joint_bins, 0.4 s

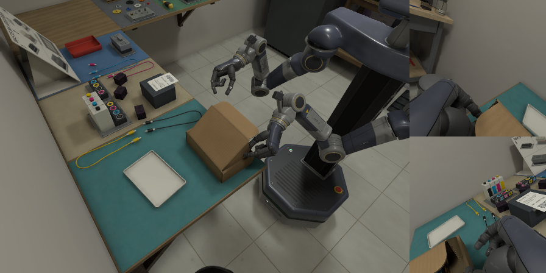R joints 64 43 -28 122 50 -87 67, 488 -321 967, 60 60 -52, 72 -69 3, 17, tips 15 24 124, 15 69 126, 7 44 74, -10 40 66, -21 39 59. L joints -48 45 0 85 -56 -87 115, 575 -81 913, 79 -38 -49, -43 -90 0, 0, tips 15 -39 125, 16 -53 125, 7 -45 62, -10 -43 56, -22 -42 51. Torso joints 397. Base. Camera 965 184 1562, -39 -49 -78, -79 61 1

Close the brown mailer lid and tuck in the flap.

115 164 126 114 152 118 101 47 128 128 128 128 128 128 128 127 129 128 128 128 128 128 128 128 128 128 128 128 128 128 1 128 128 128 128 128 128 128 128 128 128 128 128 128 128 128 128 128 128 128
